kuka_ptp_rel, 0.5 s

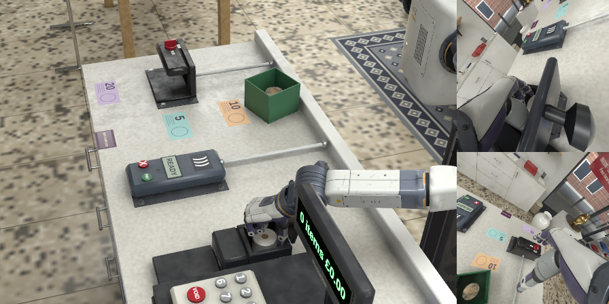R joints 93 53 -58 103 -109 97 -136, 567 -264 382, 0 0 -100, 100 0 0, 96, tips 15 -12 123, 21 106 124, 4 106 125, -13 107 122, -28 104 102. L joints 63 74 -75 91 96 -44 -22, 560 401 78, 0 0 -100, -84 55 0, 41, tips 16 -7 125, 16 -82 125, 6 -45 63, -10 -43 56, -22 -42 51. Torso joints 783. Base. Camera 708 1372 1086, -5 -78 -62, -100 7 0

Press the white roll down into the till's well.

R: PTP_REL {A1 0.00, A2 -0.08, A3 -0.03, A4 -0.09, A5 -0.04, A6 -0.01, A7 -0.02}
L: PTP_REL {A1 7.23, A2 1.82, A3 5.01, A4 8.42, A5 -3.06, A6 -11.20, A7 10.40}
L: GRIP(39.7)
L: SET_thumb({thumb_x -0.6, thumb_y -2.6, thumb_z 0.0})
L: SET_index({index_x -0.7, index_y -2.3, index_z 0.0})
L: SET_middle({middle_x 0.0, middle_y 1.3, middle_z 9.3})
L: SET_ring({ring_x 0.2, ring_y 3.6, ring_z 7.0})
L: SET_little({little_x 0.2, little_y 1.9, little_z 5.7})
